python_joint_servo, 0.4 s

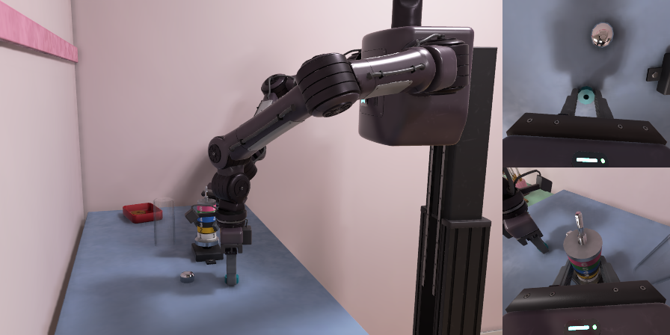R joints 76 42 -118 99 2 -10 -102, 548 -22 85, 50 65 -57, 79 -61 0, 47. L joints 85 28 -117 82 -60 -1 -38, 500 155 15, 0 0 -100, -6 -100 0, 31. Torso joints 797. Base. Camera 577 1167 452, -12 -98 -18, -99 12 1
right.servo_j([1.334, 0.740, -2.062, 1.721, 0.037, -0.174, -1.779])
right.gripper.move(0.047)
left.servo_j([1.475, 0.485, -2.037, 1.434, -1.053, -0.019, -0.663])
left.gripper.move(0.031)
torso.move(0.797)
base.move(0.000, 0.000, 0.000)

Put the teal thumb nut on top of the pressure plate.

right.servo_j([1.325, 0.735, -2.062, 1.711, 0.045, -0.172, -1.783])
right.gripper.move(0.038)
left.servo_j([1.479, 0.490, -2.034, 1.444, -1.056, -0.023, -0.655])
left.gripper.move(0.001)
